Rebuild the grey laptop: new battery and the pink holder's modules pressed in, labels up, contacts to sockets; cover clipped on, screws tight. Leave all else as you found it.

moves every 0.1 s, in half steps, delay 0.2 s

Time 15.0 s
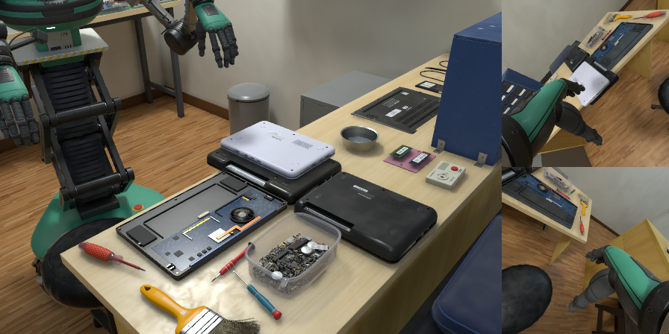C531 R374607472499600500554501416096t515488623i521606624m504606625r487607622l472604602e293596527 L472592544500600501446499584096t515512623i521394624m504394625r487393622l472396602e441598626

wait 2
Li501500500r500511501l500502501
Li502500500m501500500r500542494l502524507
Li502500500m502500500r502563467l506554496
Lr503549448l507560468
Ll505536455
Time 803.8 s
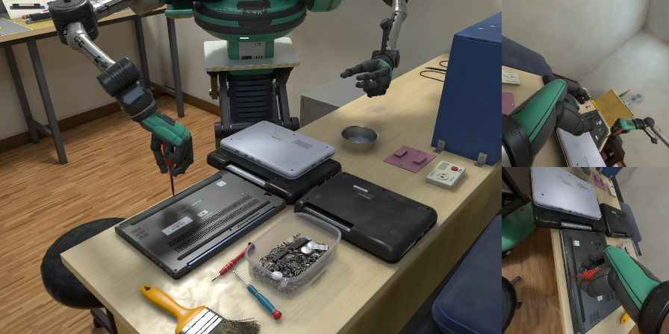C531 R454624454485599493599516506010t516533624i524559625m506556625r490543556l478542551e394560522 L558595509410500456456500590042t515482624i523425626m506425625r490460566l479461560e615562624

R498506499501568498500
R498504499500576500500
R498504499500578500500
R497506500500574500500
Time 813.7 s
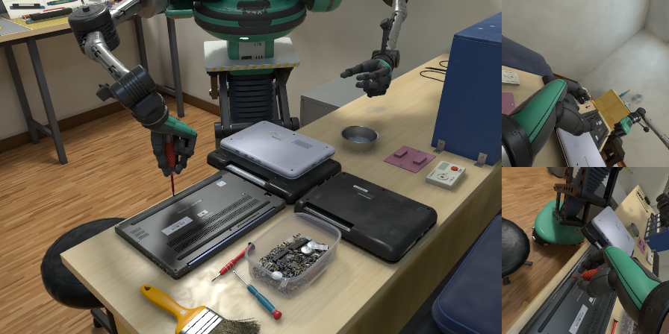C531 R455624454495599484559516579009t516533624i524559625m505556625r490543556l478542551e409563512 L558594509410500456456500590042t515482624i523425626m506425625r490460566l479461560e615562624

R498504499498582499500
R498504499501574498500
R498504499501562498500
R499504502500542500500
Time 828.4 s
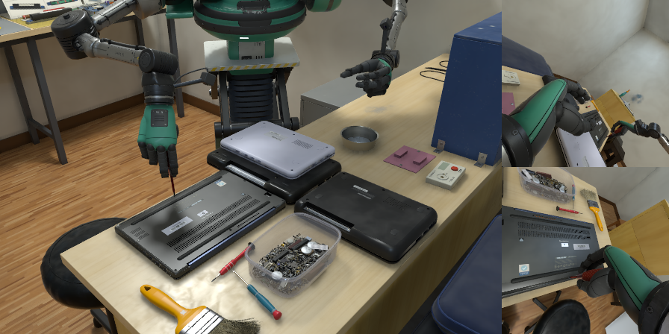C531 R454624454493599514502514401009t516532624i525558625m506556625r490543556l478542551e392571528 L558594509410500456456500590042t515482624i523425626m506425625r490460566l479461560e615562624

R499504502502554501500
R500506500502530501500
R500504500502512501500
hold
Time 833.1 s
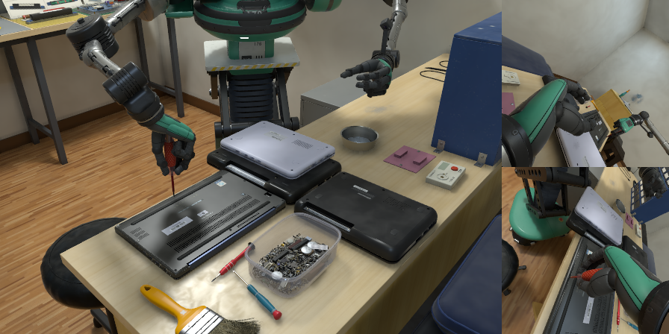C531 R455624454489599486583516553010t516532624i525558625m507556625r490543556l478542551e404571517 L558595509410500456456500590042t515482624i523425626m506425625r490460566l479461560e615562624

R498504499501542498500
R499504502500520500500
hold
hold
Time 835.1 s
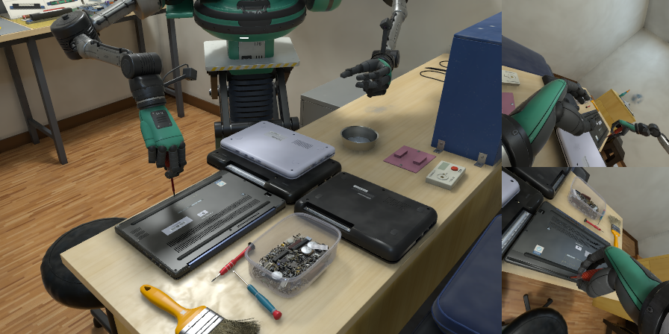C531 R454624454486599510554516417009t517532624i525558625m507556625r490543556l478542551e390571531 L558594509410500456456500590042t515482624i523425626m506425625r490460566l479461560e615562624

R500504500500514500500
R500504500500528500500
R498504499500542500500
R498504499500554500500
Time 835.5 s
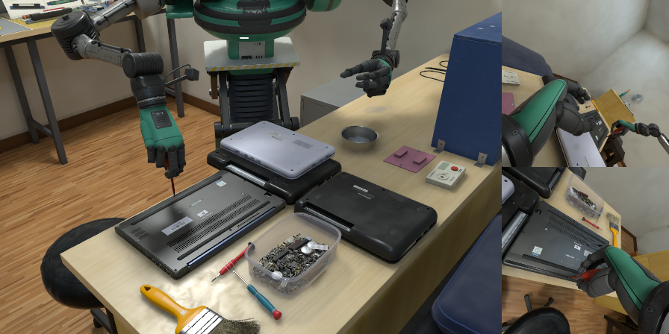C531 R454624454487599511548516414009t516532624i525558625m507556625r490543556l478542551e390571531 L558594509410500456456500590042t515482624i523425626m506425625r490460566l479461560e615562624

R497504500500568500500
R497504500500578500500
R497504500500582500500
R497504500500580500500
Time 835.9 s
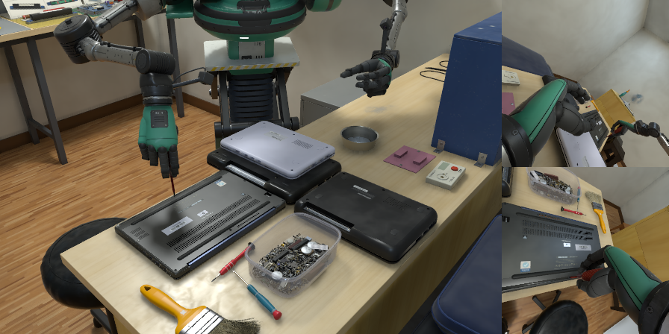C531 R453624454492599515508516402009t517532624i525558625m507556625r490543556l478542551e392573530 L558594509410500456456500590042t515482624i523425626m506425625r490460566l479461560e615562624

R497504500500568500500
R497504500500552500500
R500504500500530500500
R500504500502512501500
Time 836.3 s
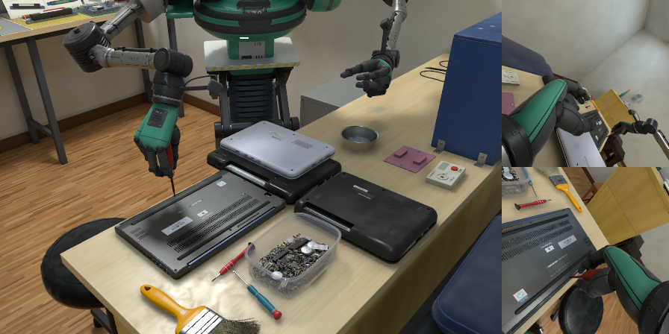C531 R453624454502599517458516411009t516532624i525558625m506556625r490543556l478542551e398577526 L558594509410500456456500590042t515482624i523425626m506425625r490460566l479461560e615562624

hold
hold
R500496500
R500490500499492502500
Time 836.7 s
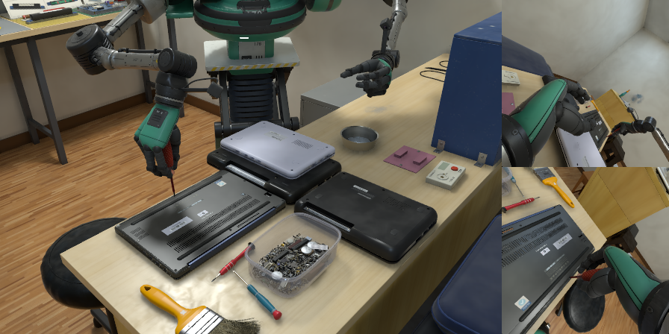C531 R453624454503598517450516415009t516532624i525558625m506556625r490543556l478542551e400578524 L558594509410500456456500590042t515482624i523425626m506425625r490460566l479461560e615562624

R503488497497454500500
R504494498500412500500
R504498501500392500500
R506498502500386500500e459470526
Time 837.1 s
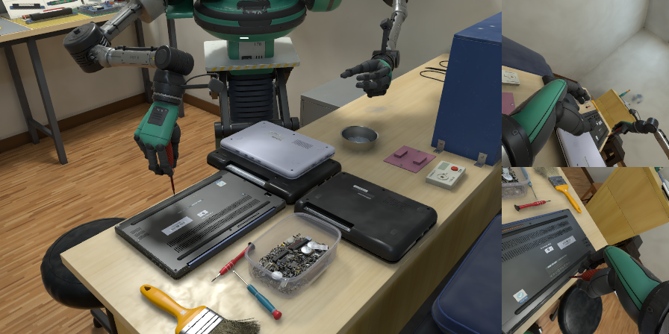C531 R453623454498599517470516406010t517532624i525558625m507556625r490543556l478542551e399577525 L558595508410500456456500590042t515482624i523425626m506425625r490460566l479461560e615562624

R506498502500384500500
R506498499498386499500
R504498501500386497500
R503498503500386497500
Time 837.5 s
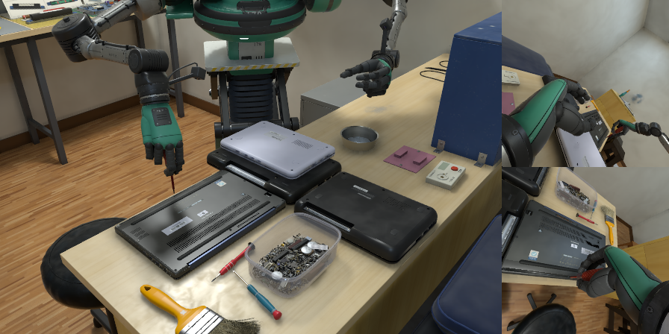C531 R454623454485598511548517414010t517533624i525558625m507556625r490543556l478542551e391572530 L558594509410500456456500590042t515482624i523425626m506425625r490460566l479461560e615562624

R504496501500386497500
R506496502500386500500
R505498504500386500500
R502498504500386500500
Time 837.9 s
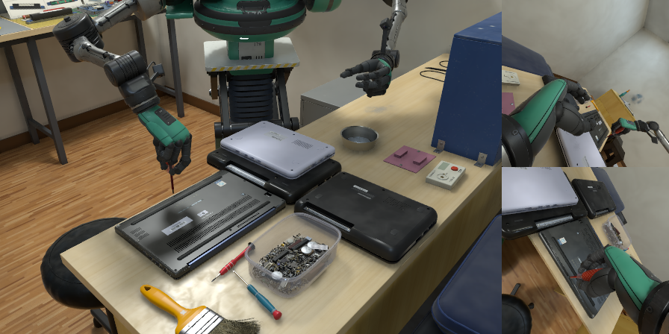C531 R455623454482598497596517477010t517533624i525558625m507556625r490543556l478542551e392572528 L558594509410500456456500590042t515482624i523425626m506425625r490460566l479461560e615562624

R501500506502386501500
R501500506502386501500e559486450
R500500503502386501500
R499500502500394503500
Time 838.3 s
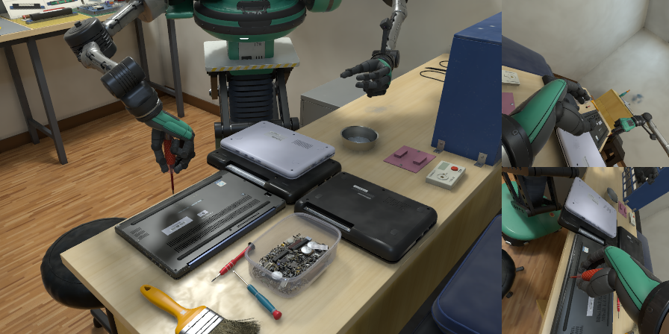C531 R455623455490598485582517555010t517533624i525558625m507556625r490543556l478542551e402573519 L558594508410500456456500590042t515482624i523425626m506425625r490460566l479461560e615562624

R499500502502432501500
R499498502502474501500
hold
hold
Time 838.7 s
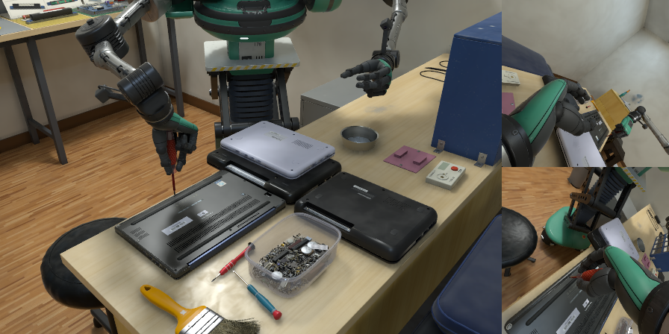C531 R456623455501598482535517592010t517533624i525558625m507556625r490543556l478542551e412570512 L558595508410500456456500590042t515482624i523425626m506425625r490460566l479461560e615562624

R497502500
R496502502
R496504502
R499504502
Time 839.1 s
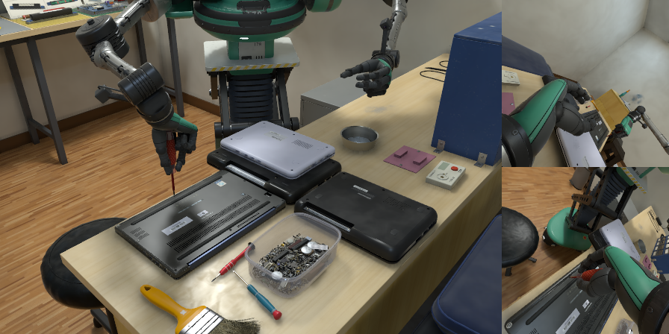C531 R455623455500598482535517592010t517533624i525558625m507556625r490543556l478542551e412570512 L558594508410500456456500590042t515482624i523425626m506425625r490460566l479461560e615562624

R499504502
hold
hold
hold
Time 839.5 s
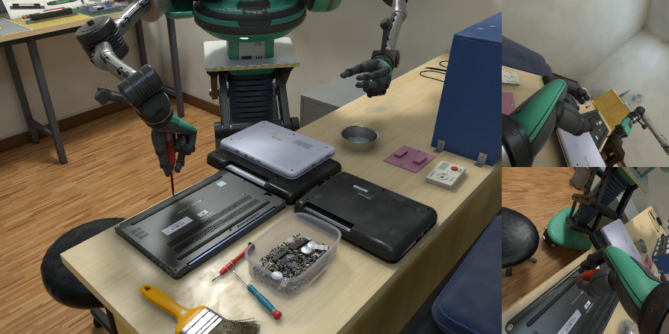C531 R455624455500598482535517592010t517533624i525558625m507556625r490543556l478542551e412570512 L558595508410500456456500590042t515482624i523425626m506425625r490460566l479461560e615562624

R501500498t501517494i497490496
hold
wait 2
R500502500500506500500
R500502500500518500500
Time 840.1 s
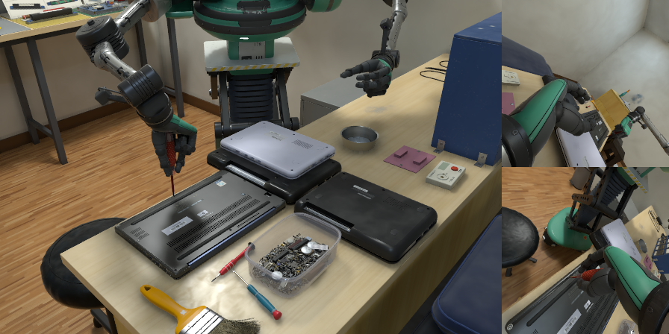C531 R455624455500598482535517592010t516533624i524558625m507556625r490543556l478542551e412570512 L558595508410500456456500590042t515482624i523425626m506425625r490460566l479461560e615562624

R501504498500534500500
R501504498500548500500
R501504498500560500500
R500504497500574500500
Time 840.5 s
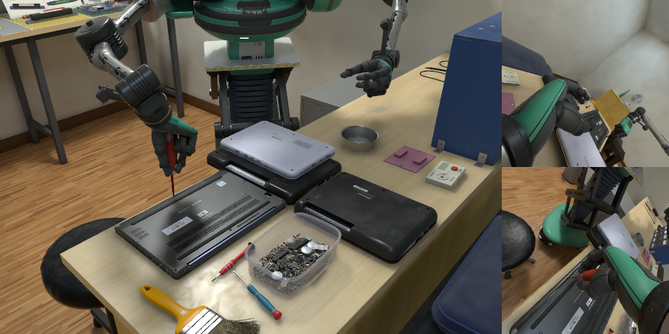C531 R455624455498598482543517589010t516533624i524558625m506556625r490543556l478542551e411571513 L558595509410500456456500590042t515482624i523425626m506425625r490460566l479461560e615562624

R500504497498584499500
R500504497498584499500
R500504497500574500500
R498504499500560500500
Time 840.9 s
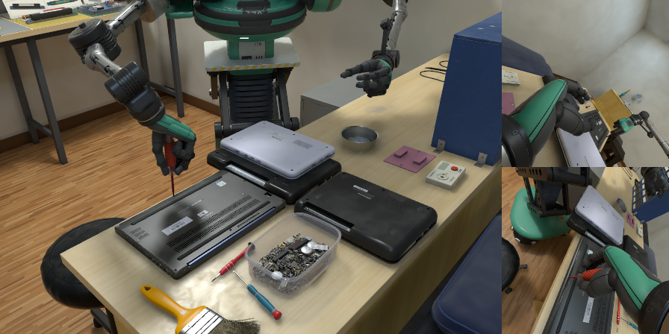C531 R455624454488598485583518553010t516533624i524558625m506556625r490543556l478542551e404573518 L558595509410500456456500590042t515482624i523425626m506425625r490460566l479461560e615562624

R500504500500540500500
R499504502500520500500
hold
hold
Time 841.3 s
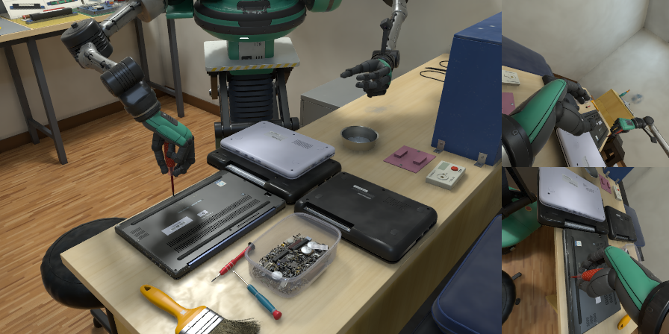C531 R455624454483598491598518513010t516533624i524558625m506556625r490543556l478542551e399574523 L558595509410500456456500590042t515482624i523425626m506425625r490460566l479461560e615562624

R499504502501502498500
R498504499501512498500
R498504499500526500500
R498506499502542501500
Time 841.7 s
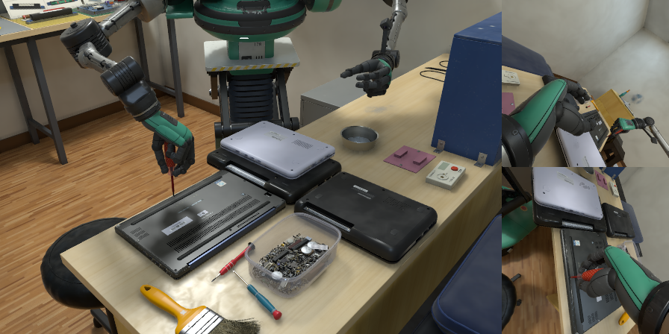C531 R455624454483598492598517509010t516533624i524558625m506556625r490543556l478542551e398574524 L558595509410500456456500590042t515482624i523425626m506425625r490460566l479461560e615562624

R498506499502554501500
R498506499500568500500
R497506497500578500500
R497504497501582498500
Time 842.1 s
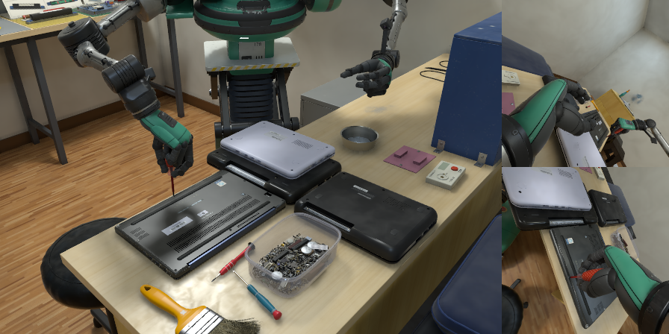C531 R455624454481598497597518482010t516533624i524558625m506556625r490543556l478542551e395574526 L558594509410500456456500590042t515482624i523425626m506425625r490460566l479461560e615562624

R497506497501578498500
R498506499500566500500
R498504499502552501500
R500504500502530501500
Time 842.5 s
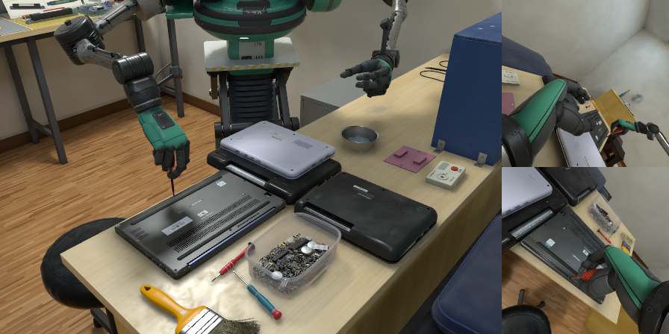C531 R454624453483598507572517433010t516533624i524558625m506556625r490543556l478542551e392574530 L558594509410500456456500590042t515482624i523425626m506425625r490460566l479461560e615562624

R500504500500512500500
hold
hold
R502504501500502500500
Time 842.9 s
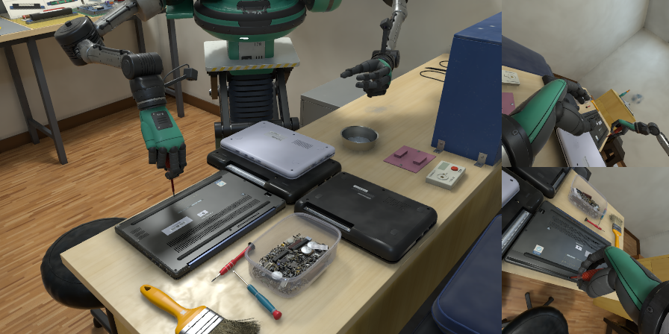C531 R454624453485598512554518417010t516533624i524558625m506556625r490543556l478542551e392575530 L558595509410500456456500590042t515482624i523425626m506425625r490460566l479461560e615562624

R500506500500514500500t502516495i498491497m500496498
R499506502500528500500
R499506502502540501500
R497506500502552501500
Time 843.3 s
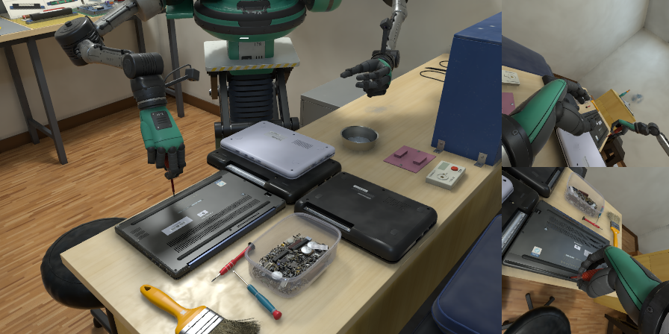C531 R454624453486598512548517414010t516533624i524558625m507556625r490543556l478542551e392575531 L558594509410500456456500590042t515482624i523425626m506425625r490460566l479461560e615562624

R497506500500568500500
R496506502500578500500
R496504502500582500500
R496504502502580501500
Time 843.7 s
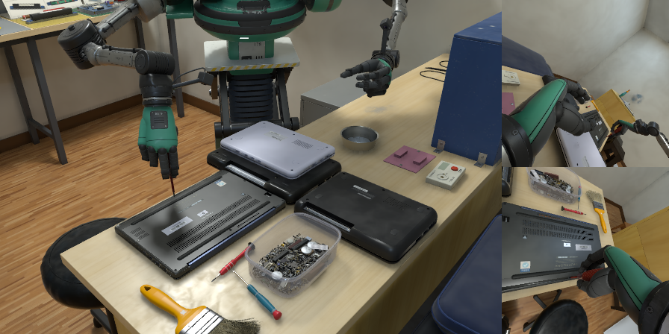C531 R453624453492598517508517402010t516532624i524558625m507556625r490543556l478542551e394577530 L558594509410500456456500590042t515482624i523425626m506425625r490460566l479461560e615562624

R497506503502568501500
R497504503500552500500
R499504502500530500500
hold
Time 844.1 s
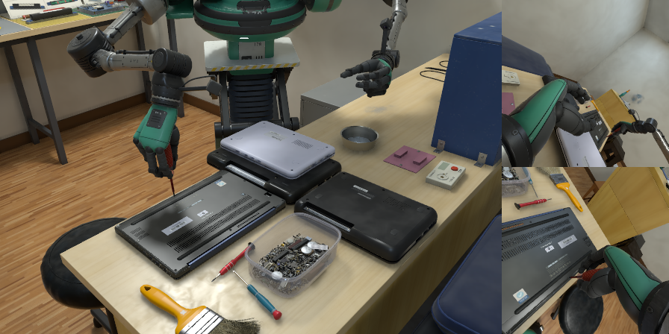C531 R453624454502598518458518411010t516532624i524558625m507556625r490543556l478542551e400581526 L558594509410500456456500590042t515482624i523425626m506425625r490460566l479461560e615562624

hold
R502496501
R502490501500494500500
R503490500500454500500
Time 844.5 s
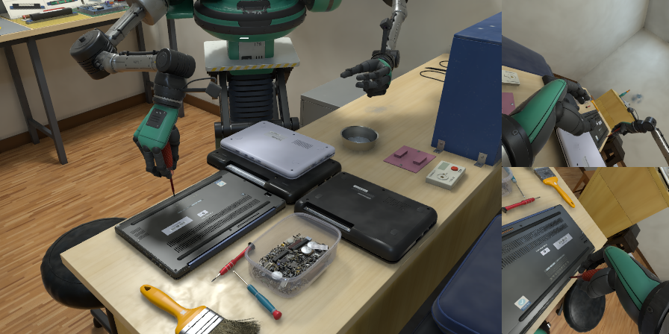C531 R453624454504598518450518415010t516533624i524558625m507556625r490543556l478542551e402582525 L558594509410500456456500590042t515482624i523425626m506425625r490460566l479461560e615562624

R504494498500412500500
R504498501500392500500
R506500502500386500500e461470523
R506500502498386499500
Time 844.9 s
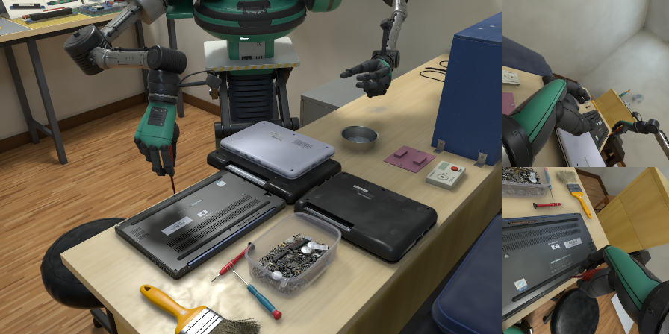C531 R453623454496598519489518402010t516533624i524558625m507556625r490543556l478542551e398580527 L558594508410500456456500590042t515482624i523425626m506425625r490460566l479461560e615562624

R506498502500386497500
R505498504500386497500
R503496503500386497500
R503498503500386497500
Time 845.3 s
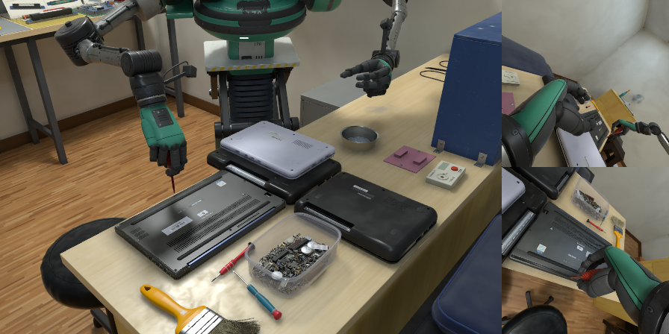C531 R454623454483598510564519426010t516533624i524558625m507556625r490543556l478542551e392575531 L558595509410500456456500590042t515482624i523425626m506425625r490460566l479461560e615562624

R503498503500386497500
R503498505500386497500
R502498504501386498500
R499500504501386498500
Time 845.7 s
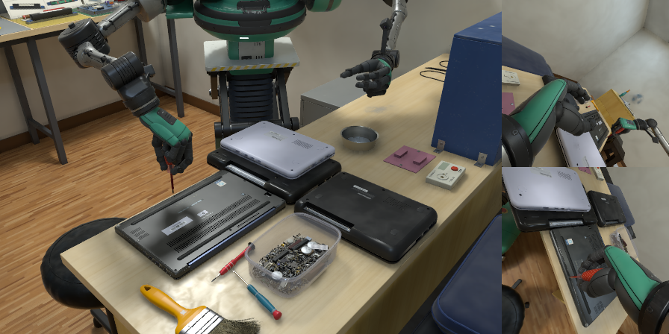C531 R455623454482598495598517497010t516533624i524558625m507556625r490543556l478542551e396575526 L558595508410500456456500590042t515482624i523425626m506425625r490460566l479461560e615562624

R499500504502386501500
R499502504502386501500e555480454
R499500502502394501500
R499500502502432501500
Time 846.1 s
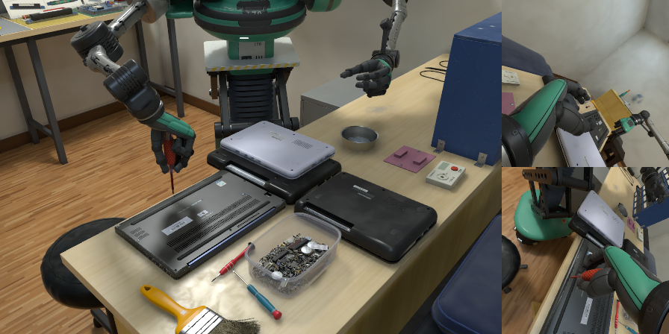C531 R455623455493598484569517571010t516533624i524558625m507556625r490543556l478542551e407574517 L558594508410500456456500590042t515482624i523425626m506425625r490460566l479461560e615562624

R499498502
hold
hold
R500504500
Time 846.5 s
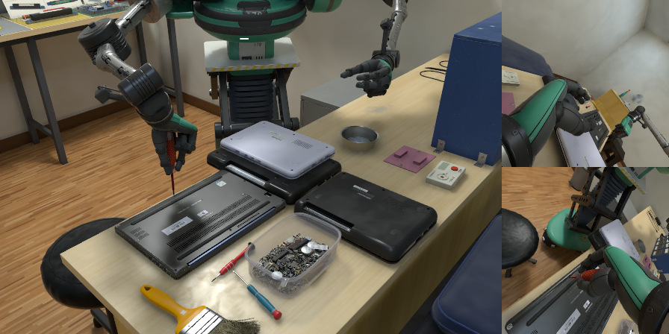C531 R455623455499599483535516592010t516533624i524558625m507556625r490543556l478542551e413571512 L558594508410500456456500590042t515482624i523425626m506425625r490460566l479461560e615562624

R500508500
hold
R500502500
hold
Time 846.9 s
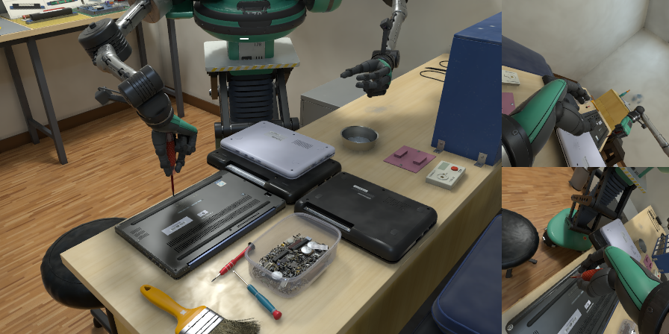C531 R455624455499599483535516592010t516533624i524558625m507556625r490543556l478542551e414572512 L558595508410500456456500590042t515482624i523425626m506425625r490460566l479461560e615562624

hold
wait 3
R500500500500506500500
R501502498500520500500
R503502497500534500500
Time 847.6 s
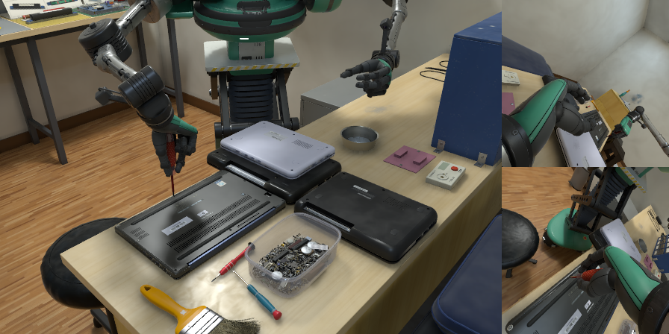C531 R455624455499599483536516592010t516533624i524558625m507556625r490543556l478542551e414572511 L558595508410500456456500590042t515482624i523425626m506425625r490460566l479461560e615562624

R503504497500546500500
R501504498500560500500
R500504497498576499500
R500504497498584499500
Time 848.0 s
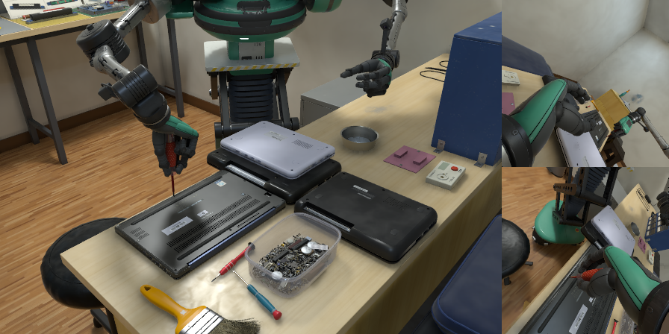C531 R455624454494599485559516579010t516533624i524558625m507556625r490543556l478542551e412573513 L558594509410500456456500590042t515482624i523425626m506425625r490460566l479461560e615562624

R500502497500582500500
R500504497500572500500
R498504499500560500500
R497504500500542497500
